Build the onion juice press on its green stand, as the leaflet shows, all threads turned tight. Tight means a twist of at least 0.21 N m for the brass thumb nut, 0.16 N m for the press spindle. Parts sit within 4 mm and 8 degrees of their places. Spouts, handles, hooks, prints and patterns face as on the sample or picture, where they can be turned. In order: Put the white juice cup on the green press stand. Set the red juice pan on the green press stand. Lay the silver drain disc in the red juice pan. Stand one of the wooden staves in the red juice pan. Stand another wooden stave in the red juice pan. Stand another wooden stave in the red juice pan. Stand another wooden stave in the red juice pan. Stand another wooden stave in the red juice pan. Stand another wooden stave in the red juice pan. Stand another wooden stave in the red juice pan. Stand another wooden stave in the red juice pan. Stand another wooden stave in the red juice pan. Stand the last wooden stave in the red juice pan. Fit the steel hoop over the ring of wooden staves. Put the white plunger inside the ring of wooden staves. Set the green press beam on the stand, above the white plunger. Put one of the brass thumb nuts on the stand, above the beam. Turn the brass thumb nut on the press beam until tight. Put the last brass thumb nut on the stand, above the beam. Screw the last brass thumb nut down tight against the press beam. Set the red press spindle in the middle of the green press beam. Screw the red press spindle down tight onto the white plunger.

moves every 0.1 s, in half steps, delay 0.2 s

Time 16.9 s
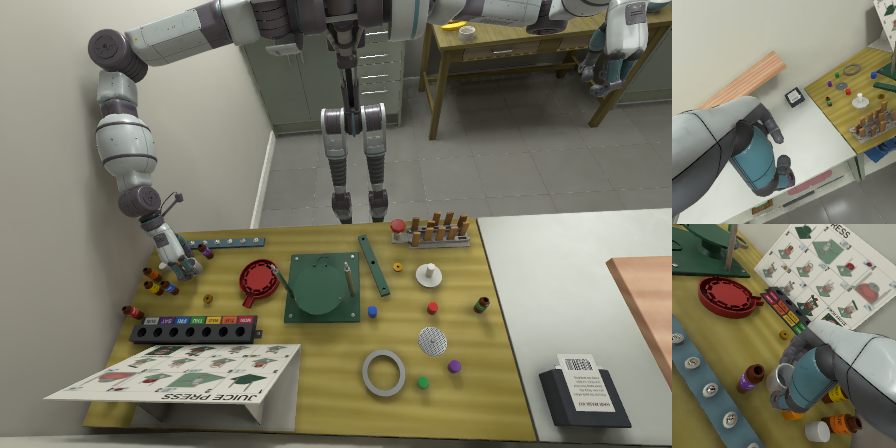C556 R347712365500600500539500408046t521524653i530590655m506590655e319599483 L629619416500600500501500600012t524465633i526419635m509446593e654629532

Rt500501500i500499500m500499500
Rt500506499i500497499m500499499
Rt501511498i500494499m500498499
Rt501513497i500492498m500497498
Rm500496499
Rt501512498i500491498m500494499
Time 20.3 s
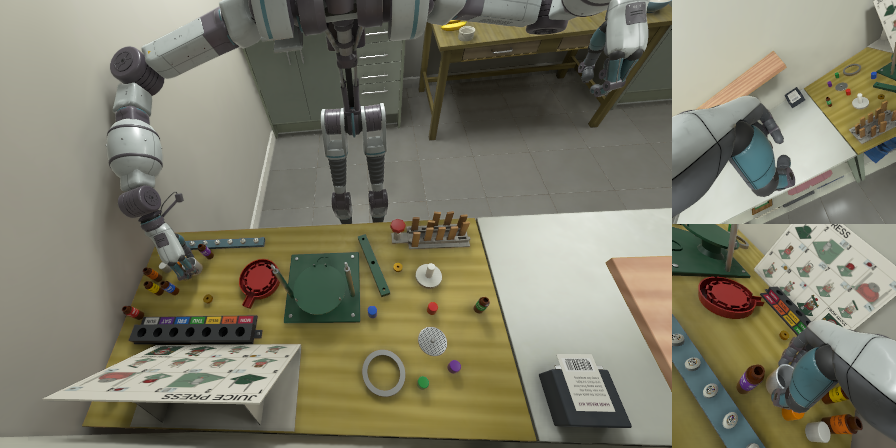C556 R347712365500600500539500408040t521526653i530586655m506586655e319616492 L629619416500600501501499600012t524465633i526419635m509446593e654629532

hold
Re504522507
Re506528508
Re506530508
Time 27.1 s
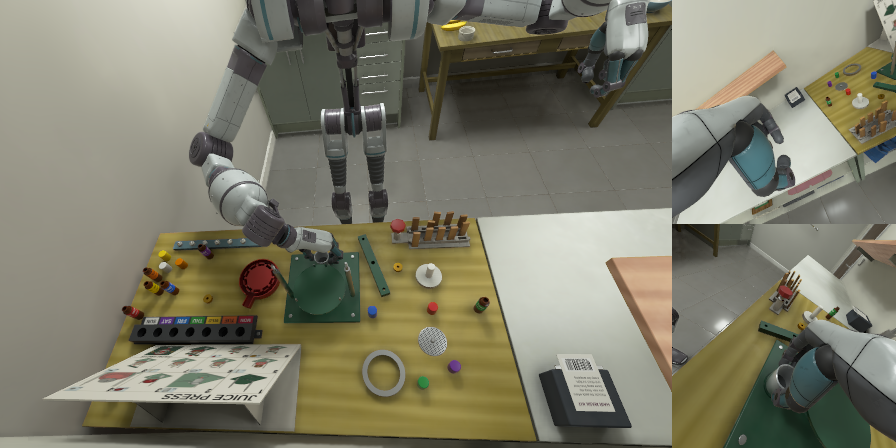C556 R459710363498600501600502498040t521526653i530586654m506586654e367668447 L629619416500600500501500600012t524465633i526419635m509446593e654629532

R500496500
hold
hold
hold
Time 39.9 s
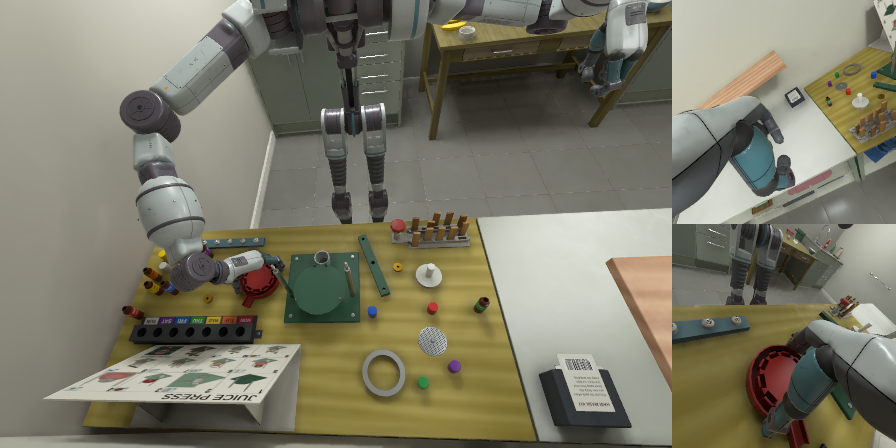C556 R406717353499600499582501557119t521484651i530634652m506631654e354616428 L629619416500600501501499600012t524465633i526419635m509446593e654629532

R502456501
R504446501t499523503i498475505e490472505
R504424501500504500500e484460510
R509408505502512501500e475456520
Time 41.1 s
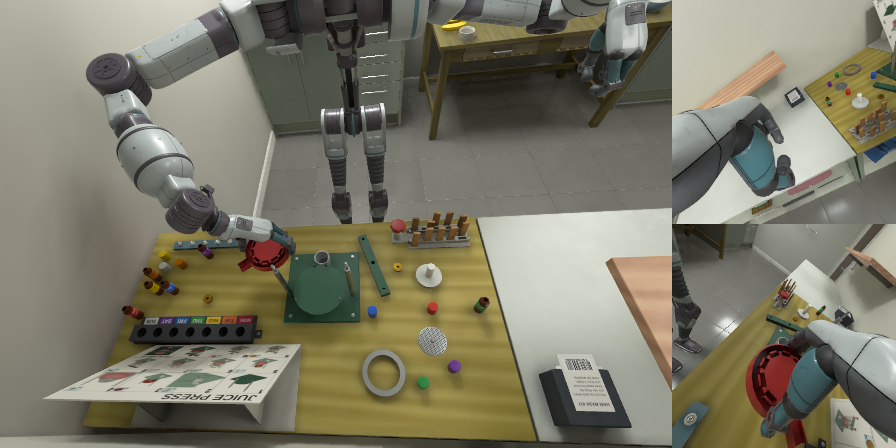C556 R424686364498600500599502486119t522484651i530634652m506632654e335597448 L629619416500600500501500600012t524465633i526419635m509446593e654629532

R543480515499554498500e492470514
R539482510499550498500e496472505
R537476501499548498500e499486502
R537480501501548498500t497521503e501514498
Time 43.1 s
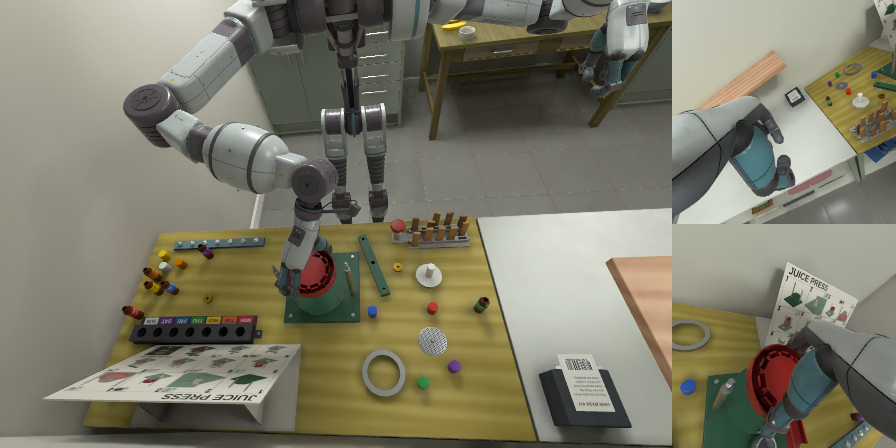C556 R458679334501600500439500421119t522484651i530633652m507631655e374607411 L630619416500600501501499600012t524465633i526419635m509446593e654629532

R499556502e508526500
R501546504e506522502
R501528502e504514501
hold
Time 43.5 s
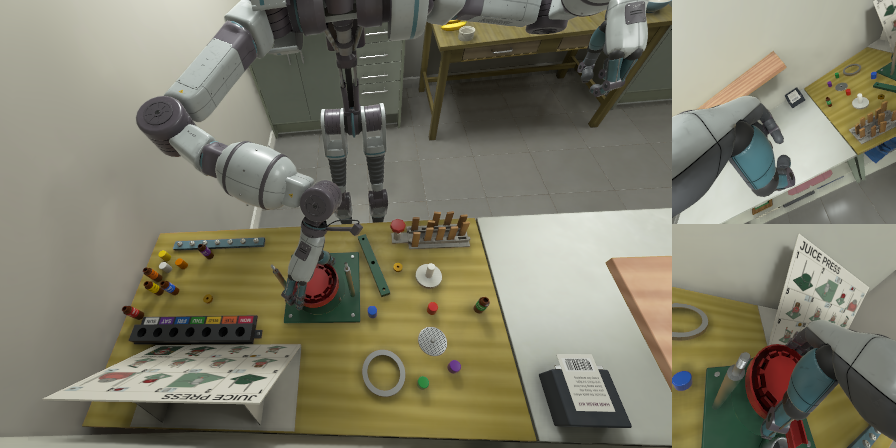C556 R458693335500600500439500421119t522484651i530633652m507631655e376614411 L629619416500600501501499600012t524465633i526419635m509446593e654629532

hold
hold
R503504503503498503500
R506510502507498504500
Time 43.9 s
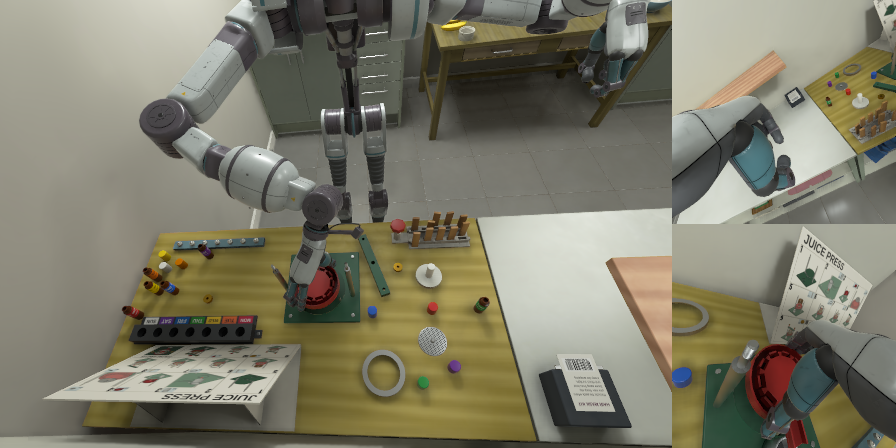C556 R458694335500600500439500421119t522484651i530633652m507631655e376614411 L629619416500600500501500600012t524465633i526419635m509446593e654629532

R506516502505498504500
R504514499
R502514501
R499514502
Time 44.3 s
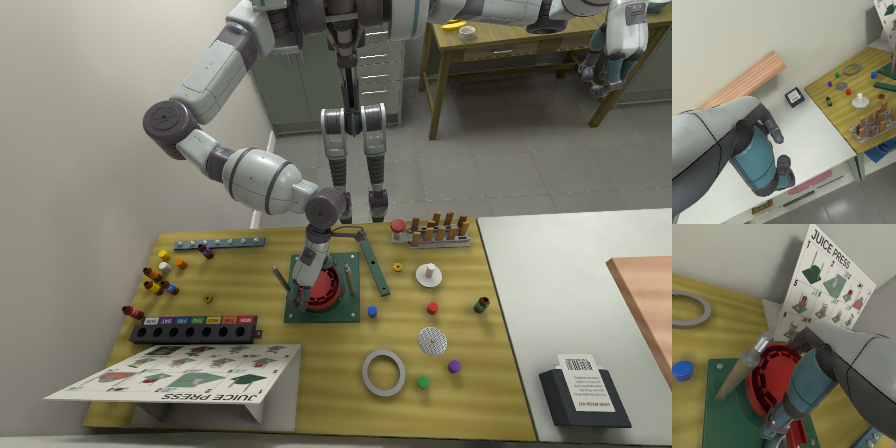C556 R459698335497600503440501420119t522484651i530633652m507631655e379616410 L629619416500600501501499600012t524465633i526419635m509446593e654629532

R499510502502500501500
hold
R500500500
hold
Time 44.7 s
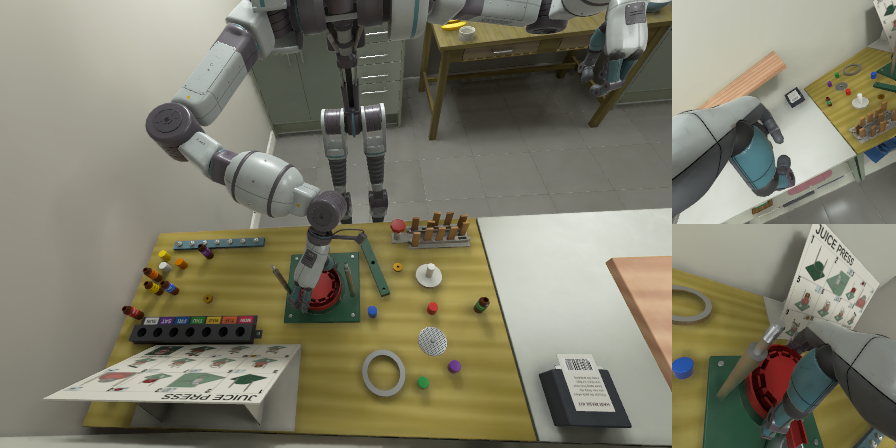C556 R459700335497600504440502420119t522484651i530633652m507631655e379617410 L629619416500600500501500600012t524465633i526419635m509446593e654629532

hold
R500502500
R500504500
R500506500
R500492500
hold
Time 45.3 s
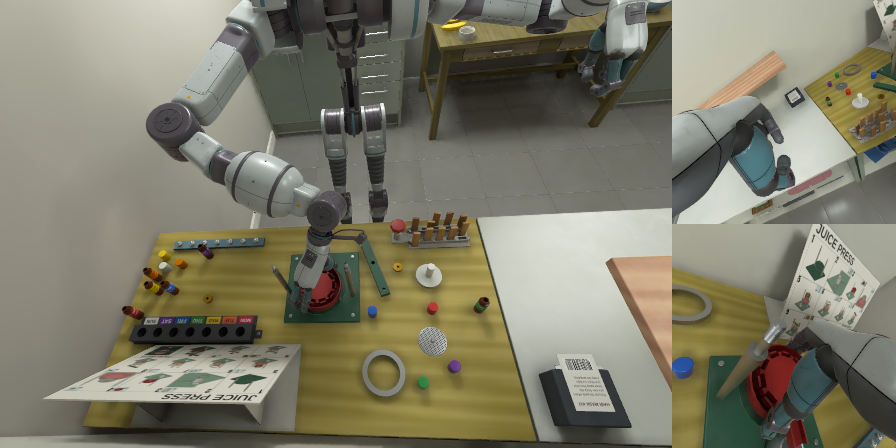C556 R459700335497600504440502420119t521483651i530633652m507631655e379617410 L629619416500600500501500600012t524465633i526419635m509446593e654629532

hold
hold
hold
Rt499520503i498473506m500484502
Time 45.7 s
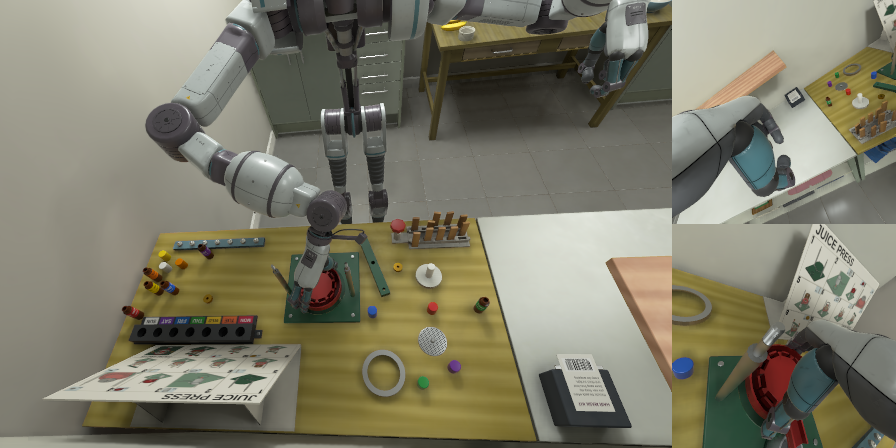C556 R459699335497600504440502420119t521483651i530633652m507631655e379617410 L629619416500600501501499600012t524465633i526419635m509446593e654629532

R500494500t499509502i499487504m500492501
R500494500t499500500i500499500m501500500
Rt499500500i500500499m501501500
Rt499500500i500501499m500501499
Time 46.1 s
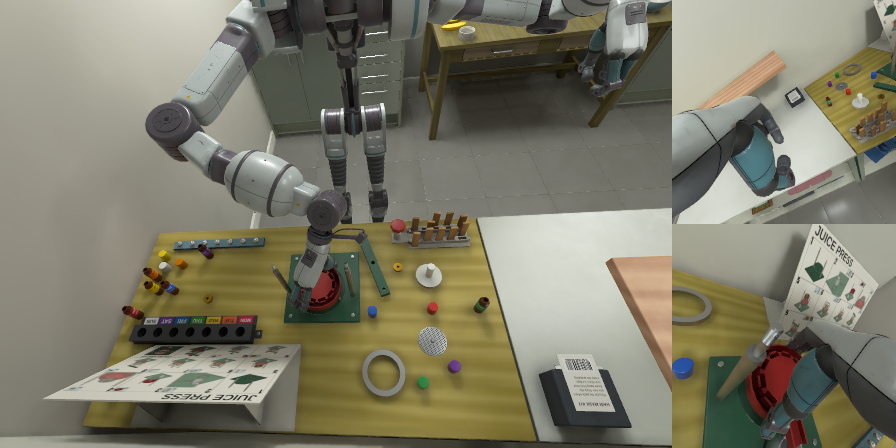C556 R459698335497600504440501420119t522482650i530634652m506631655e379616410 L629619416500600500501500600012t524465633i526419635m509446593e654629532

Rm500501499
Rt500499500i500502499m500502499
Rt500496499i500505497m500505497
Rt500492496i500508495m500507495
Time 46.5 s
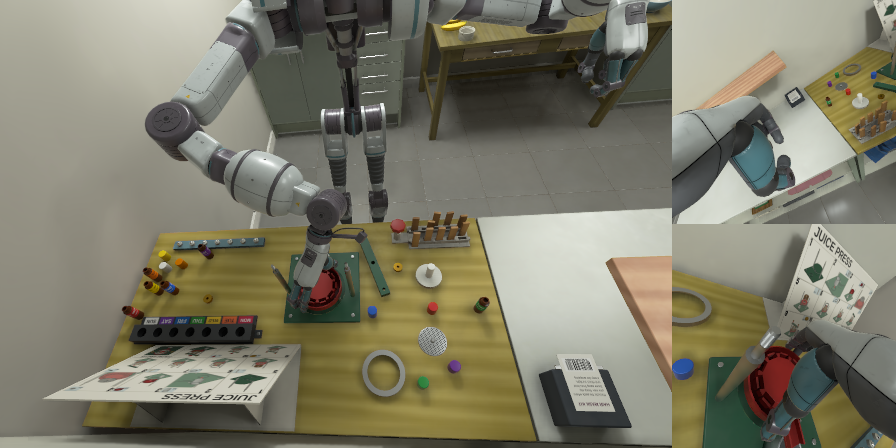C556 R459698335497600504440501420119t521481650i530635651m507633654e379616410 L629619416500600500501500600012t524465633i526419635m509446593e654629532

Rt500493496i500508495m499508495
Rt500496497i500504497m499504497
Rt500501499i500501499m499501499
Rt500503500i499499501m500498500
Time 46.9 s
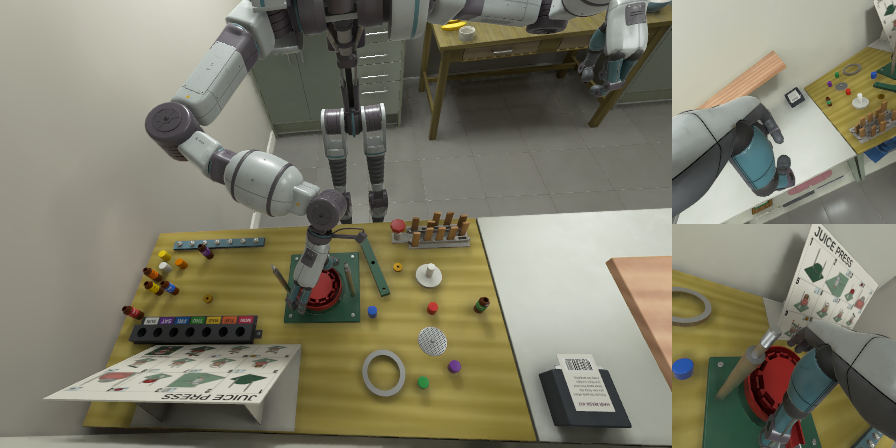C556 R459698335497600504440501420119t521474646i530643645m506641648e379616410 L629619416500600501501499600012t524465633i526419635m509446593e654629532

Ri499498502m500499501
Ri500497502
Ri500497502
hold
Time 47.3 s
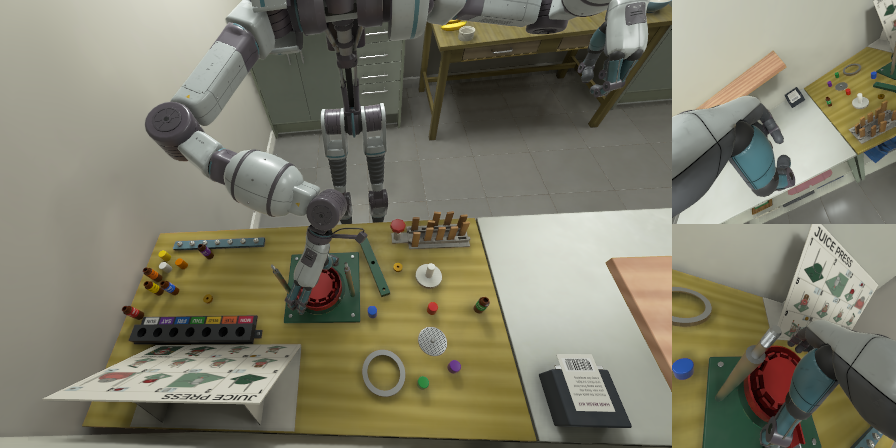C556 R459698335497600504440501420119t521477646i530640648m506640649e379616410 L629619416500600501501500600012t524465633i526419635m509446593e654629532

hold
hold
hold
R500504500
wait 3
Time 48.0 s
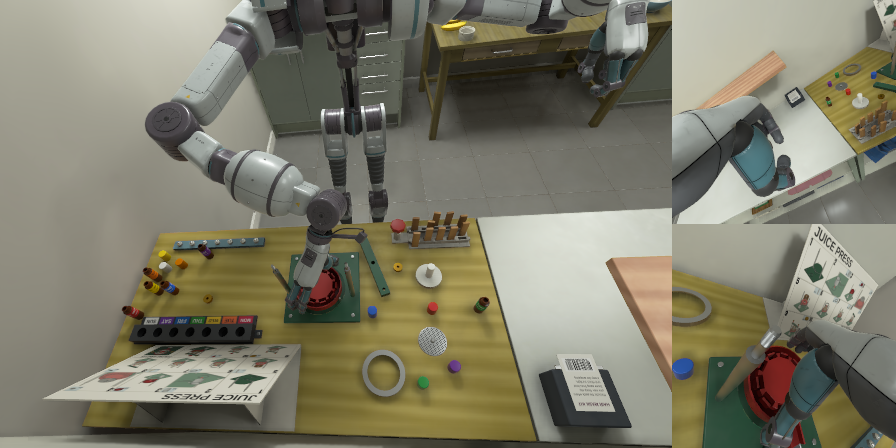C556 R459699335497600504440501420119t521477646i530639648m506640649e379617410 L629619416500600500501500600012t524465633i526419635m509446593e654629532

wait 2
L498502499
L497502497
L497502497
L495502494499500502500
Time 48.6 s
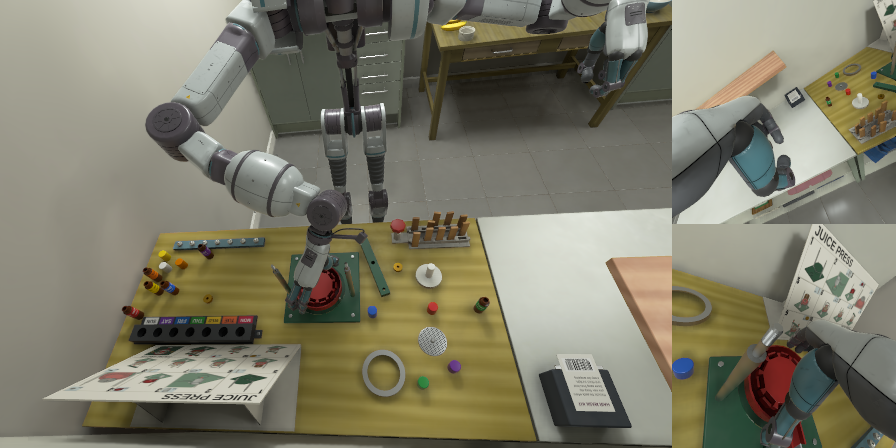C556 R459699335497600504440501420119t521477646i530639648m506640649e379617410 L629619416500600501501499600012t524465633i526419635m509446593e654629532

L494504494e498508493
L492504493499500502500e498512491
L490506493499500504500e498510493
L488508490e498508491
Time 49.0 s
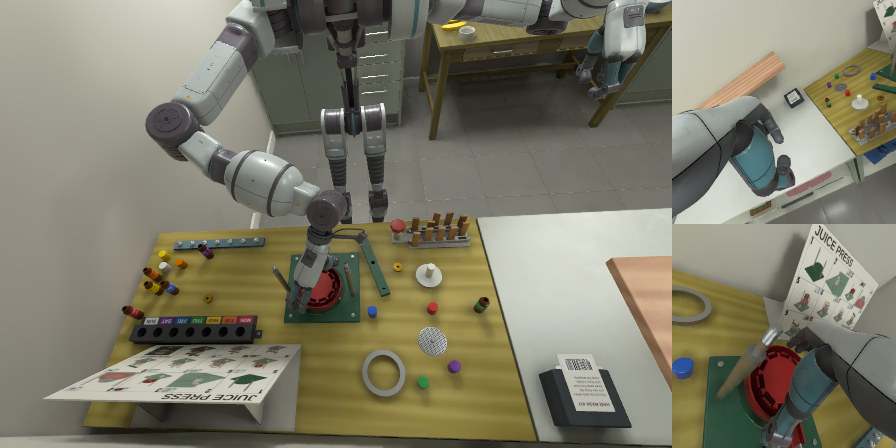C556 R459698335497600504440501420119t521477646i530639648m506640649e379616410 L628620415499600500501500600012t524465633i526419635m509446593e654630531

R500500500 L488508490501502504500e499510489
R501496498498500499500 L487506488e500508487
L485510487499500504500e498510487
R500498500 L481506486499500504500e498510487
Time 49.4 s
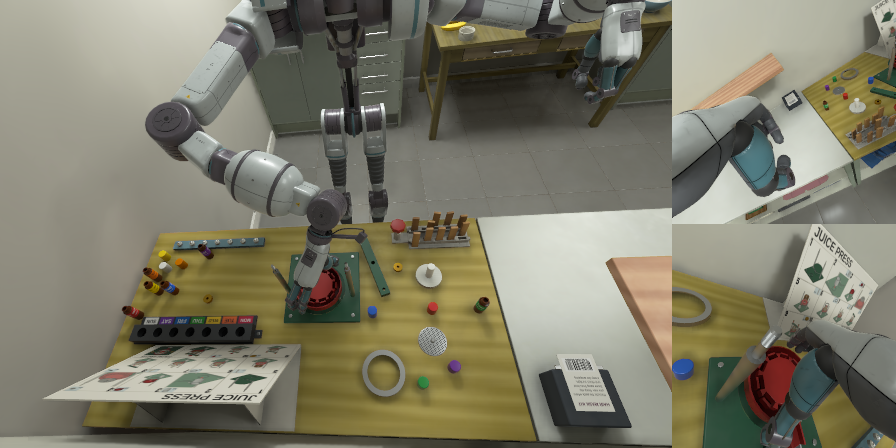C556 R459699335497600503440501420119t521477646i530639648m506640649e379617410 L625622412496600500502500600012t524465633i526419635m509446593e653631528

L479510485501500504500e498510485
L480508483499502504500e499510483
L478510483498502506500e497512482
L476510482e498514480
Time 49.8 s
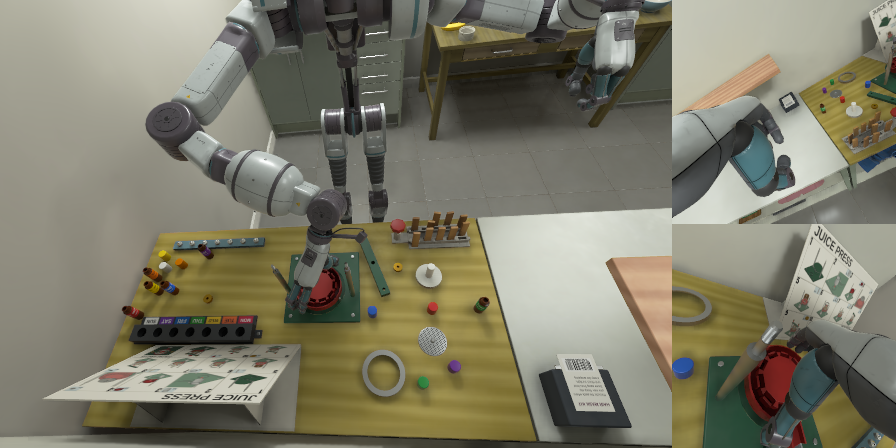C556 R459699335497600503440501420119t521477646i530639648m506640649e379616410 L620624409492600500503501600012t524465633i526419635m509446593e653633525

L474508482498500506500e496514478
L473510479500502506500e498510479
L471510479500502506500e497510476
L467508477498502506500e496512472
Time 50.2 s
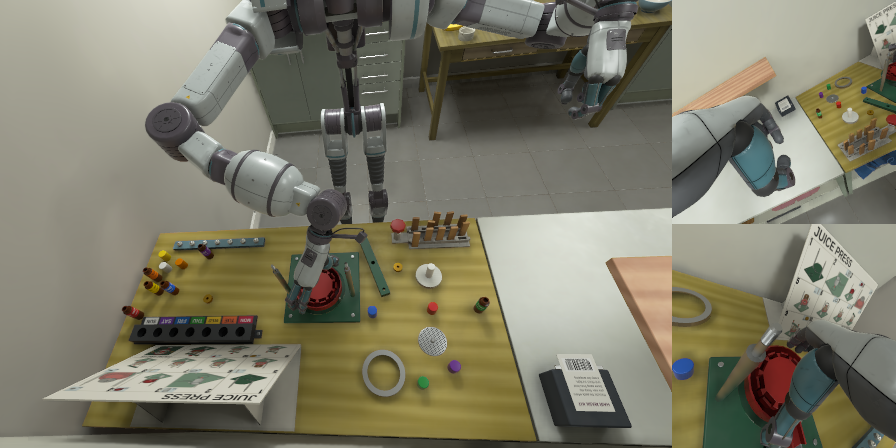C556 R459699335497600503440501420119t521477646i530639648m506640649e379617410 L615626405489599500503501600012t524465633i526419635m509446593e653636520

L465510479498502506500e495514474
L465508477498502506500e496512472
L463504476498502506500e496510472
L461508478500502506500e497510470
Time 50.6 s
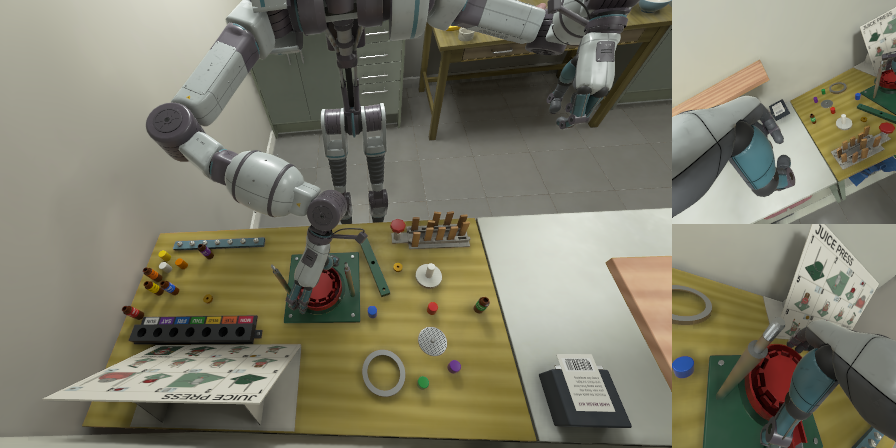C556 R459699335497600503440501420119t521477646i530639648m506640649e379616410 L606627400485599499505502600012t524465633i526419635m509446593e652638515

L459506477500502506500e495510467
L457506476498504506500e495510467
L457502476498504506500e495508467
L455506476500504506500e494508465
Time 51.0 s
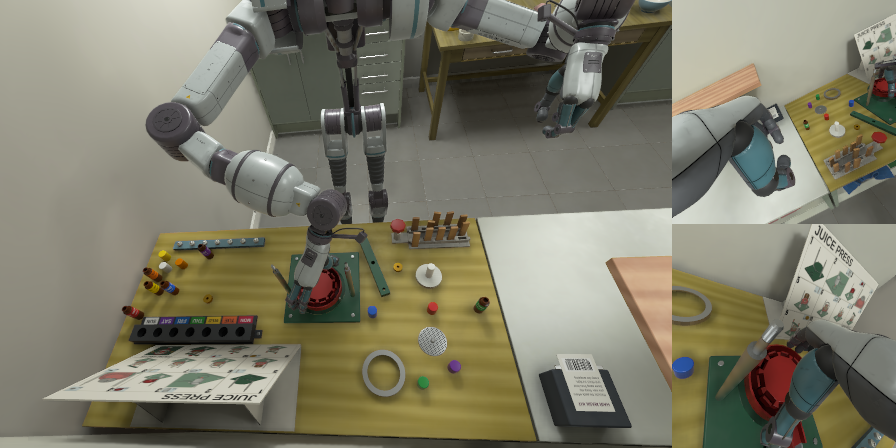C556 R459699335497600503440501420119t521477646i530639648m506640649e379616410 L597629395481598499507502600012t524465633i526419635m509446593e652639508

L453502475498502506500e495506463
L451502477498504506500e495504463
L450504479e495506463
L450498479499504504500e493502462
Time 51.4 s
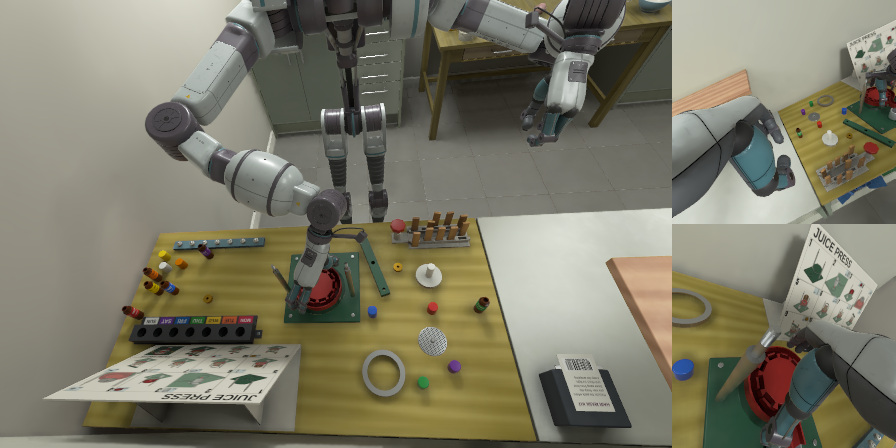C556 R459699335497600504440501420119t521477646i530639648m506640649e379617410 L588630390477597500509502600012t524465633i526419635m509446593e651639500

L449500480499504504500e493500462
L447500482499504504500e493500462
L447500482501504504500e493498460
L447496482499504504500e495494461
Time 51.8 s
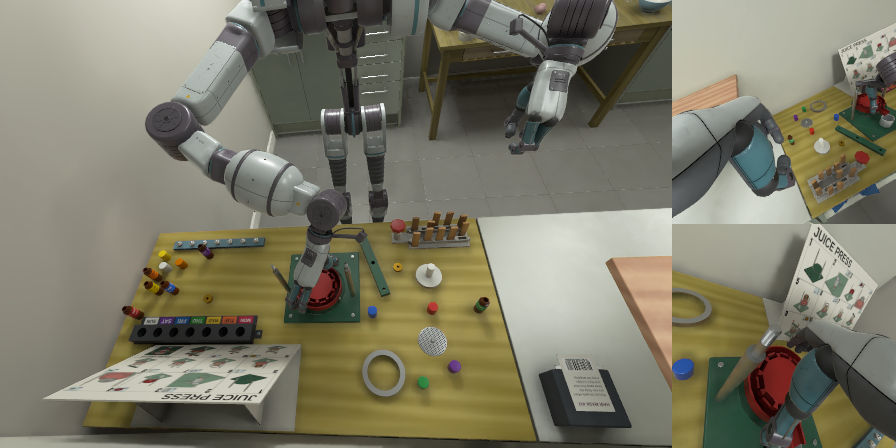C556 R459699335497600503440501420119t521477646i530639648m506640649e379617410 L577629386475597501512503599012t524465633i526419635m509446593e650639491

L447498482499504504500e495492461
L448500484e495492463
L450496487499504502500e495488463
L449496489499504502500e495484463
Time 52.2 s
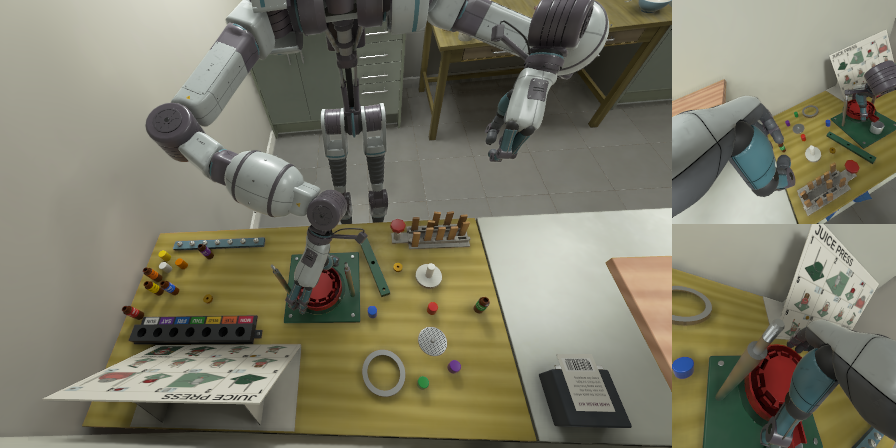C556 R459699335497600503440501420119t521477646i530639648m506640649e379617410 L564629382474596501515503599012t524465633i526419635m509446593e649637482

L449500489499504502500e493482462
L449498489499504502500e494480465
L450496491500504500500e496476465
L454498492e496476465
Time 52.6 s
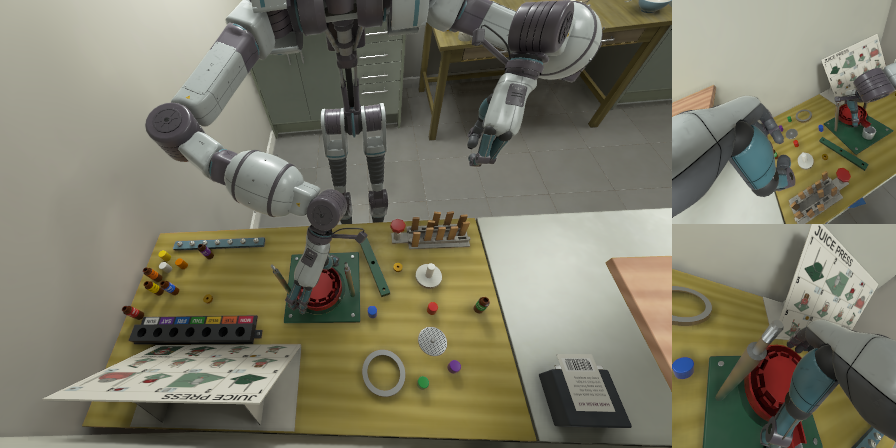C556 R459698335497600503440501420119t521477646i530639648m506640649e379616410 L553628379473596502518503598012t524465633i526419635m509446593e647633474

L456500493500502500500e495474467
L457500495500502500500e497472470
L459498496499502498500e496470472
L461500497501502498500e496470472
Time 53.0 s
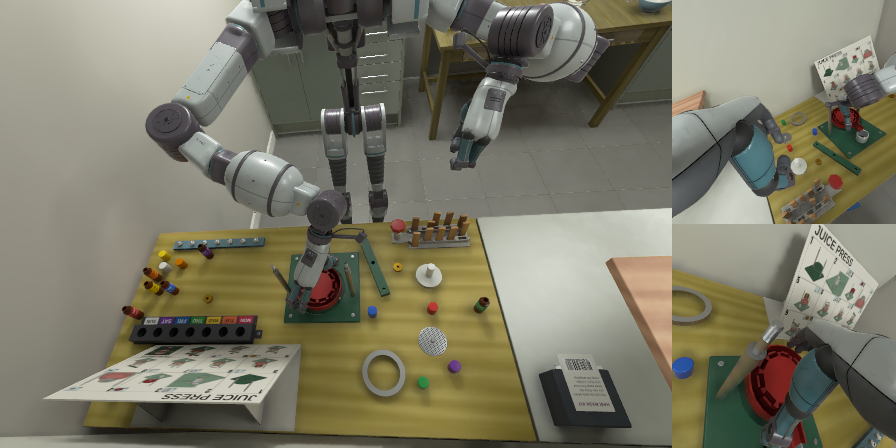C556 R459699335497600503440501420119t521477646i530639648m506640649e379617410 L544628378475597503520502598012t524465633i526419635m509446593e646627466

L463498497501502498500e495466474
L465502498501502498500e497468476
L467502498499502498500e497466476
L471504500499500496500e498466479
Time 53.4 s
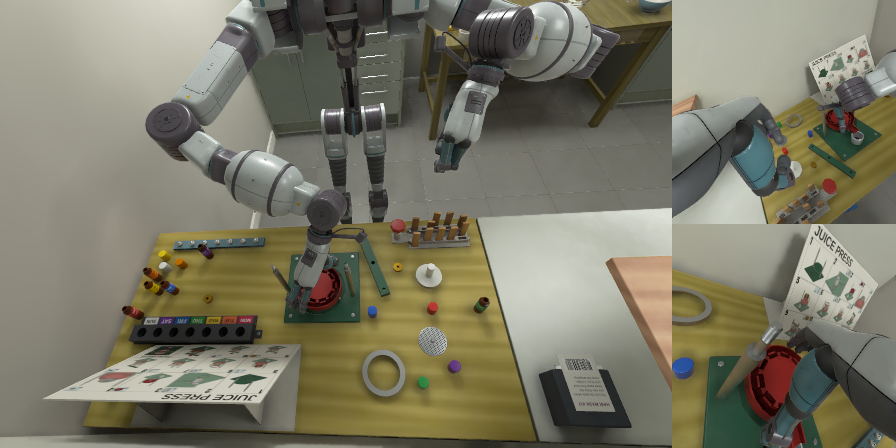C556 R459699335497600503440501420119t521477646i530639648m506640649e379616410 L537628378477597504521501598012t524465633i526419635m509446593e645621460

L475502499e498464480
L477500499499500496500e497462482
L479506500e497464482
L481504501499500496500e497462482
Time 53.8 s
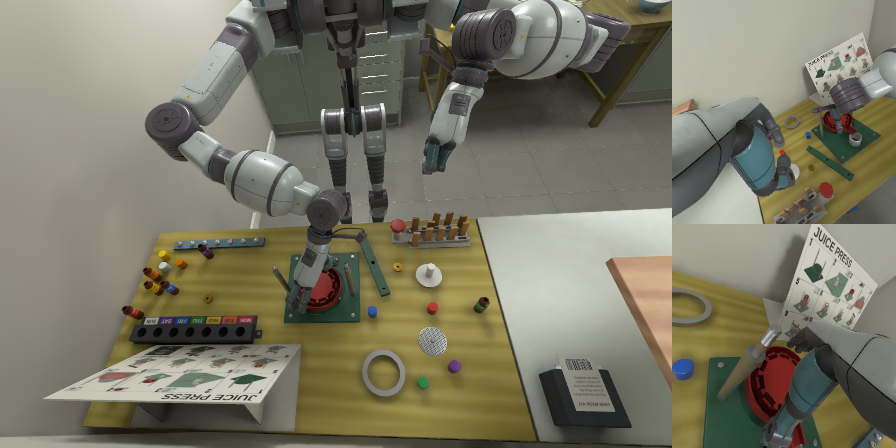C556 R459699335497600503440501420119t521477646i530639648m506640649e379616410 L531629378481598504521501598012t524465633i526419635m509446593e644613455

L484504499499498496500e498462485
L485504500499498496500e497462489
L489504501499498496500e497462491
L491506502499498496500e498464491
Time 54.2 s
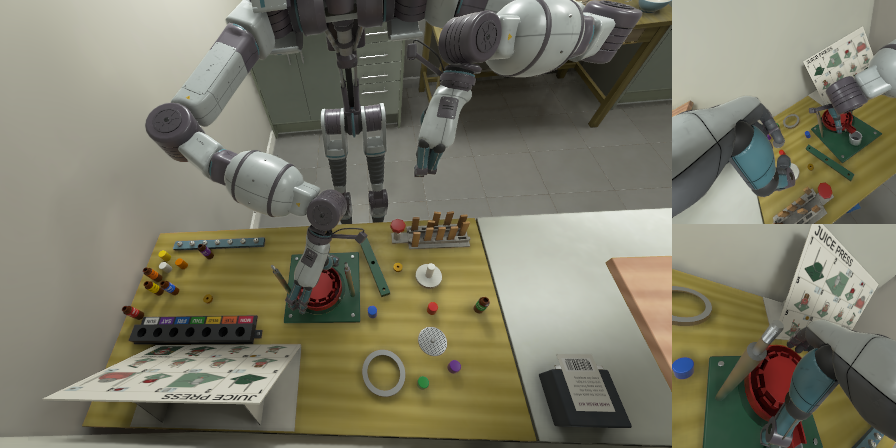C556 R459699335497600503440501420119t521477646i530639648m506640649e379617410 L528630377484599503520500598012t524465633i526419635m509446593e644605452

L494506500499498496500e498464491
L496504499499496496500e498464493
L498504499499496496500e497464495
L500506500501496496500e497466497
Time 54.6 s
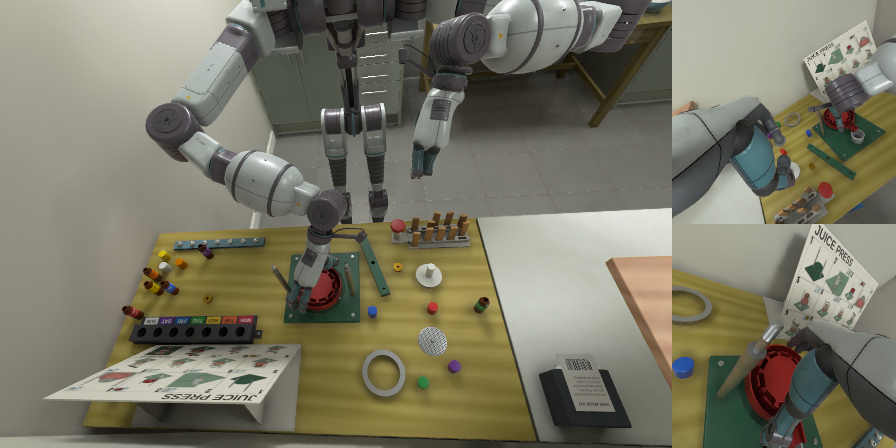C556 R459699335497600503440501420119t521477646i530639648m506640649e379617410 L527631377487599502518500598012t524465633i526419635m509446593e643597450

L502506501502496494500e499466498
L504504499499496496500e498466499
L506506500499496496500e500468500
L506508500499496496500e500470500
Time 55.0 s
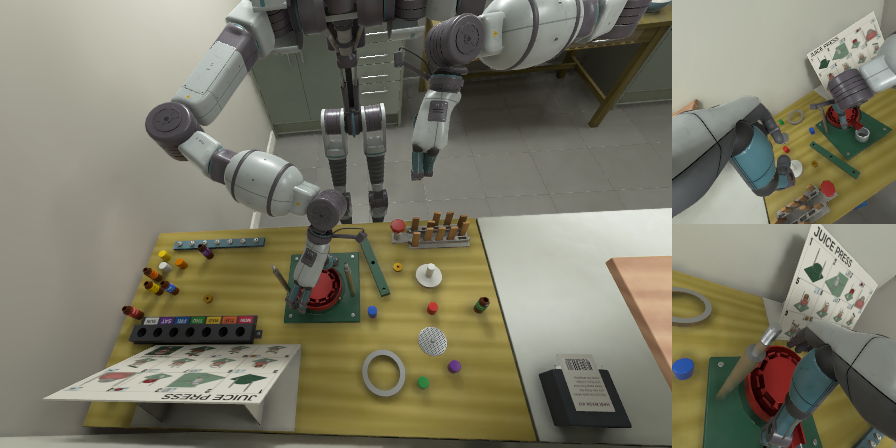C556 R459699335497600503440501420119t521477646i530639648m506640649e379616410 L527633377491600502515499599012t524465633i526419635m509446593e643590450

L507502498499496496500e499470502
L509502498499496496500e499470504
L511504499499496496500e499472504
L510504501499496496500e499474504
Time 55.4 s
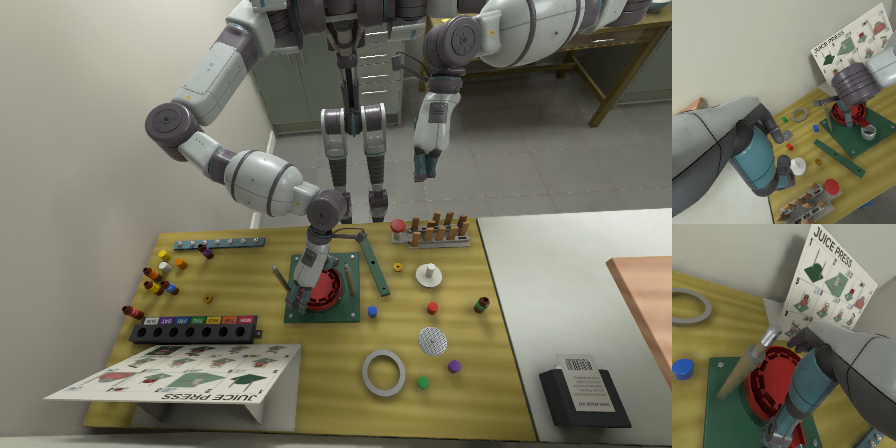C556 R459698335497600503440501420119t521477646i530639648m506640649e379616410 L529634377493600502512499599012t524465633i526419635m509446593e643583450

L509502498499496498500e499474504
L511502499499496498500e500476506
L511506499499496496500e499480504
L511500499499496498500e498478506
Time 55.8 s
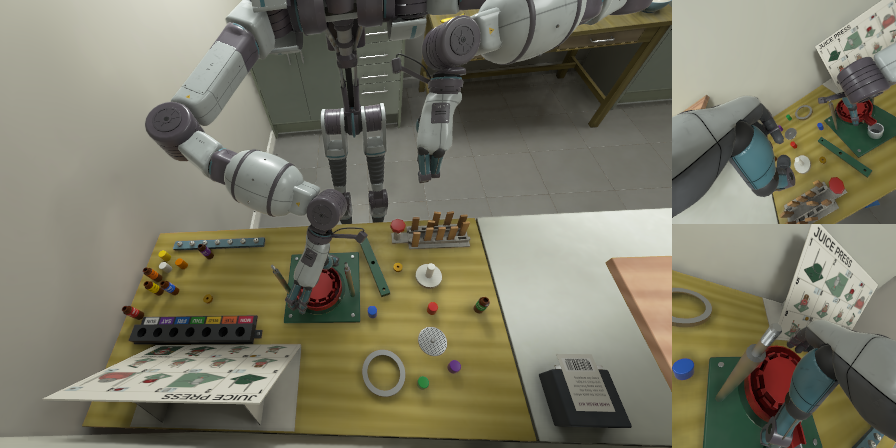C556 R459699335497600503440501420119t521477646i530639648m506640649e379617410 L531635377496600501509500600012t524465633i526419635m509446593e643578451

L511500499501496498500e497480503
L511504499501496498500e498486501
L509502498499496498500e499482504
L511500499499496498500e500482506
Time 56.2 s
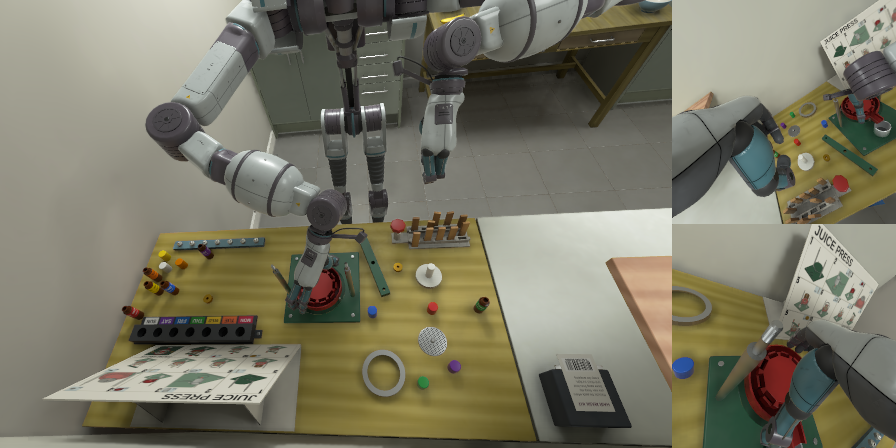C556 R459699335497600503440501420119t521477646i530639648m506640649e379617410 L534635377497600500506500600012t524465633i526419635m509446593e643574452

L510502501e498484506
L508502500501498498500e499488504
L506500500499498498500e499490502
L506500500e499488504
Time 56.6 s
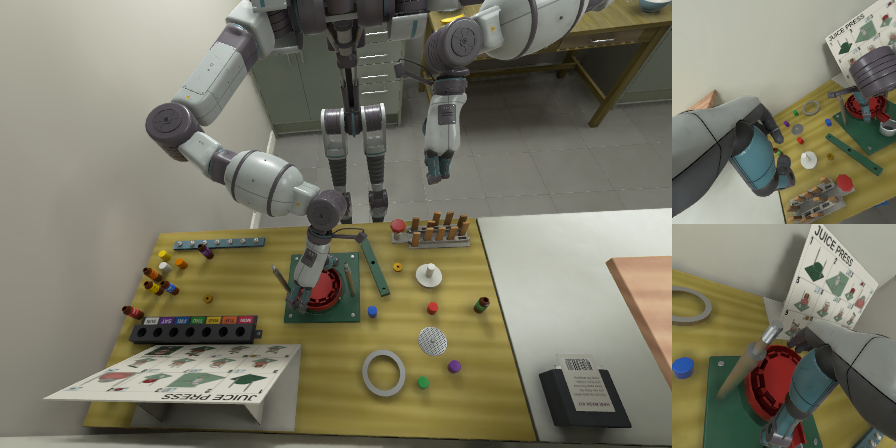C556 R459699335497600503440501420119t521477646i530639648m506640649e379617410 L536636377499600500504500600012t524465633i526419635m509446593e643571453

L506504500501498498500
hold
L502500501500498500500
L504502501
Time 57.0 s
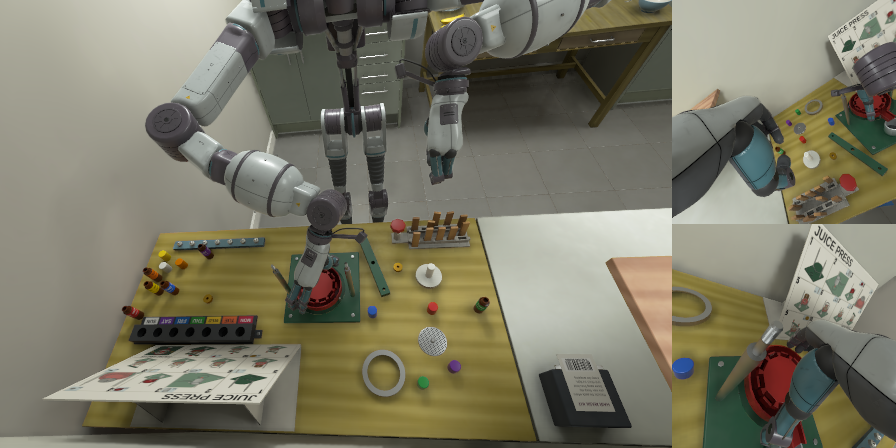C556 R459699335497600503440501420119t521477646i530639648m506640649e379616410 L537635376500600499503501600012t524465633i526419635m509446593e643569454

hold
hold
hold
hold
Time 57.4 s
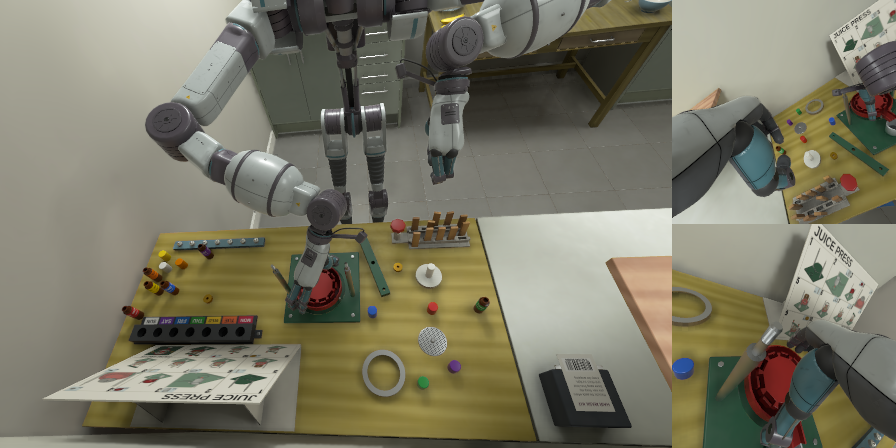C556 R459699335497600503440501420119t521477646i530639648m506640649e379617410 L538636377500600499502501600012t524465633i526419635m509446593e643570454

Re499514504
Re498540512
R500500500e497562518
Re500570521
R500502500e504570522
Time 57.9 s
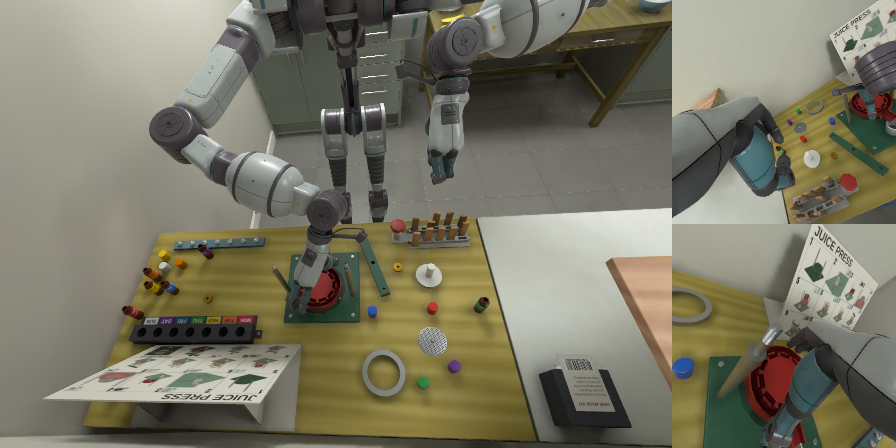C556 R459699335497600504440501420119t521477646i530639648m506640649e378624412 L538636377500600499502501600012t524465633i526419635m509446593e643570454

Re506566523
Re510566524
Re513568525 L500502500
Re515566526
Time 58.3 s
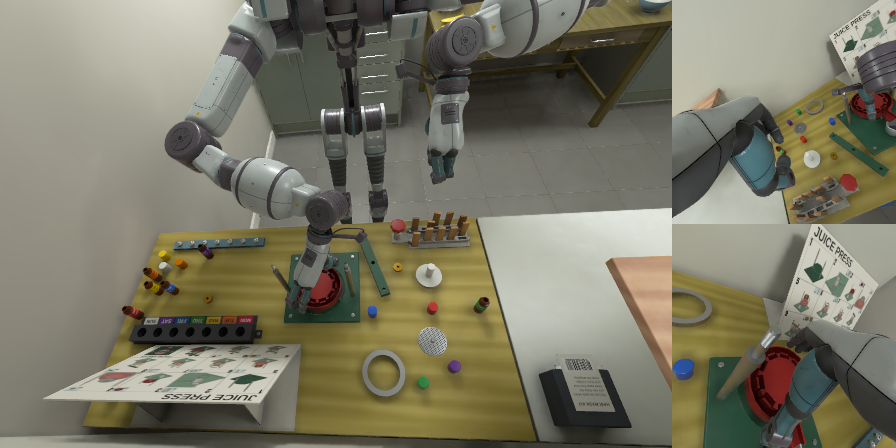C556 R459699335498600504440502420119t521477646i530639648m506640649e379638417 L537636377500600499502501600012t524465633i526419635m509446593e643570454

R502502501e520566525
Re523566526
Re525564527
Re530560526
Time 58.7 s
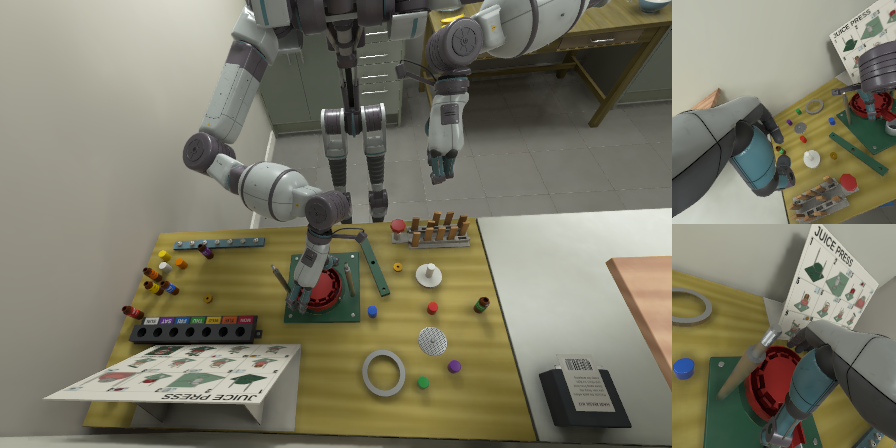C556 R459699335498600504440502420119t521477646i530639648m506640649e383652423 L537636376500600499502501600012t524465633i526419635m509446593e643570454

R502502501e532560526
Re536558528
Re539558529
R500500500e535546523
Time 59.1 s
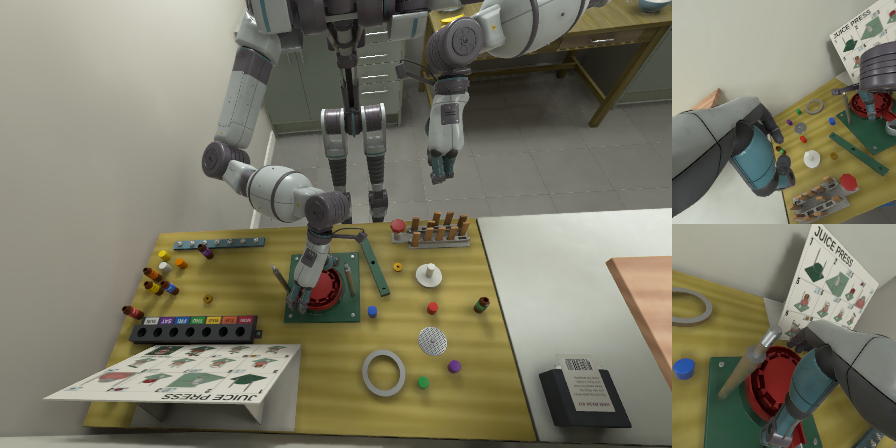C556 R459699335498600504440502420119t521477646i530639648m506640649e390665428 L537636376500600499502501600012t524465633i526419635m509446593e643570454

Re519524512
hold
hold
hold
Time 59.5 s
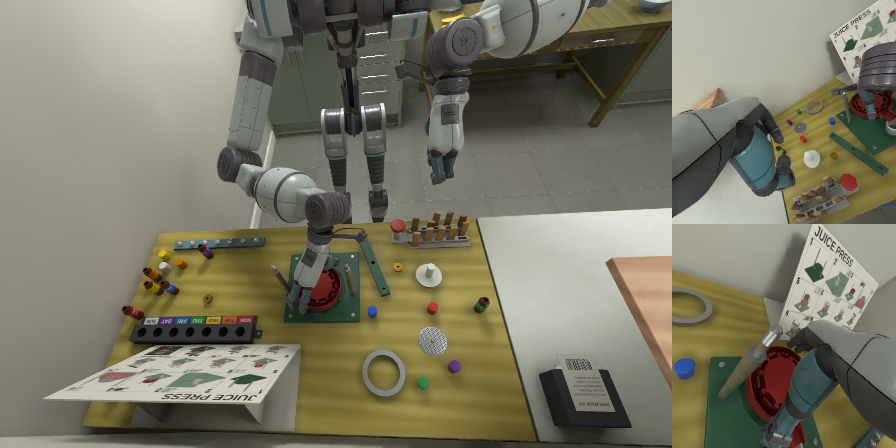C556 R459699335497600504440501420119t521477646i530639648m506640649e394671432 L537636376500600499502501600012t524465633i526419635m509446593e643570454

hold
R500480500 L500504485498504499500
R496458501500498500500 L499516468498508499500
R475438505500494500500 L498538445498514499500e491508481
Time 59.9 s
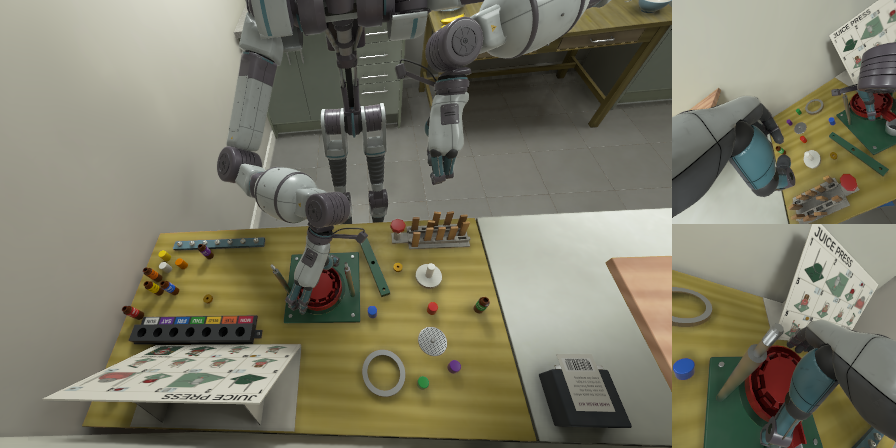C556 R459696335497600503440501420119t521477646i530639648m506640649e394671431 L537636375500600499504501600012t524465633i526419635m509446593e643570454

R448432512500488500500 L497556426498520499500e487514473
R421430518498484499500 L497566413498522501500e483522466
R405434523499480498500 L496570409496524501500e480526463
R401436531501478498500 L497572407496524501500e477528458
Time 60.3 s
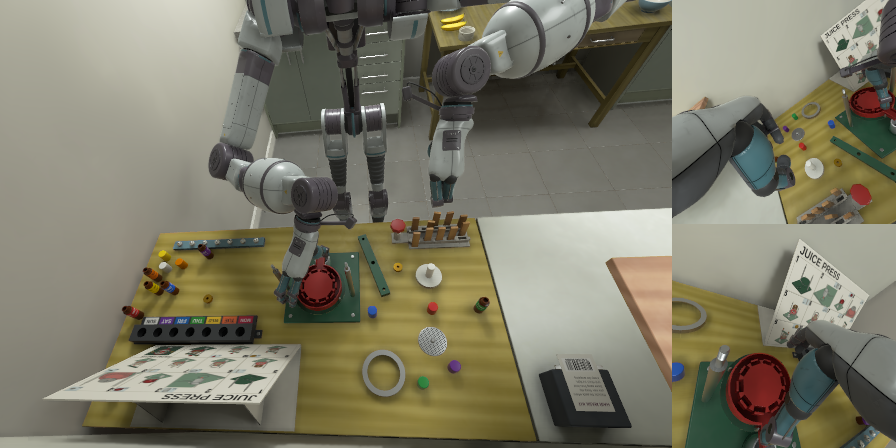C556 R449683338497600502447500416119t521477646i530639648m506640649e384666433 L537646361500600498516502599012t524465633i526419635m509446593e640572448

R402430535501476498500 L497568405495526503500e472524456
R409434546501476498500 L499574406495526503500e468526453
R415432552499476498500 L501572406496524501500
R421430560501476498500 L499570406496524501500
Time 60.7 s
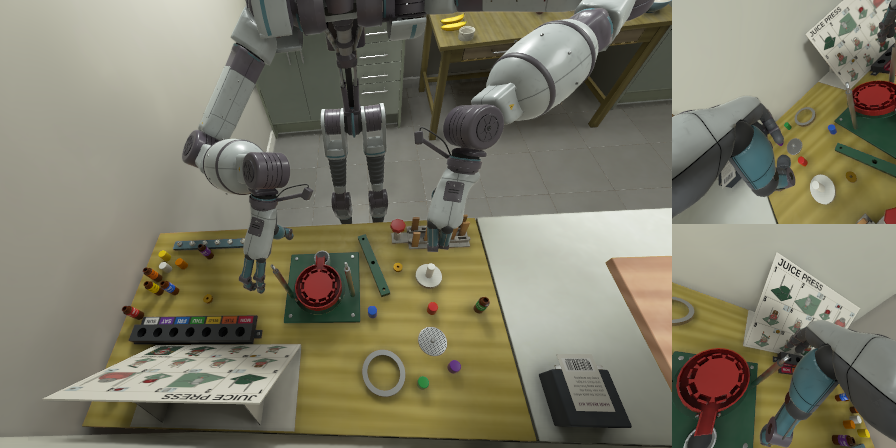C556 R427667347497600500464500407119t521477646i530639648m506640649e362658443 L536664338499600496537504593012t524465633i526419635m509446593e633577438

R425430567501478498500 L497572405495524503500
R430430573501478498500 L497572405495524503500e448534443
R434432574501478498500e417438579 L499572406495524503500e444540443
R441436572501480496500 L500566410496524501500
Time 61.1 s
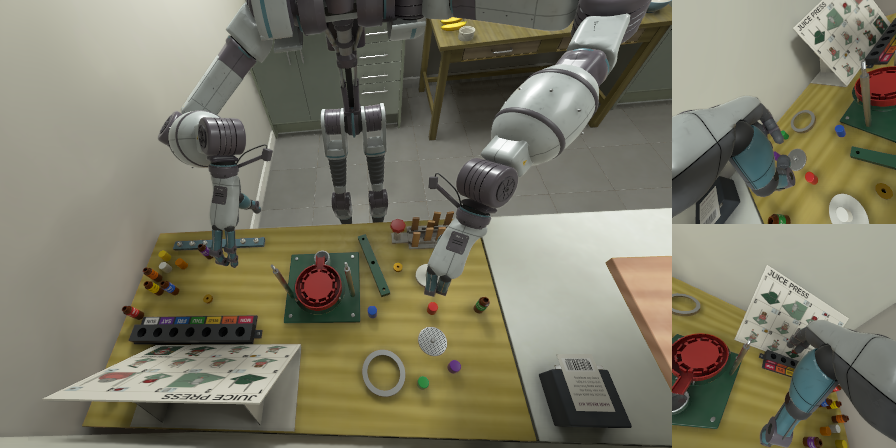C556 R411652361498600499481499402119t521477646i530639648m506640649e344648458 L535679318497600495553506585012t524465633i526419635m509446593e623584425

R446438569501480496500 L500562418496520501500
R456452562502484499500 L500560437496516501500
R466460550502488499500 L503556457498510501500
R477468535501490498500 L502544473498506501500
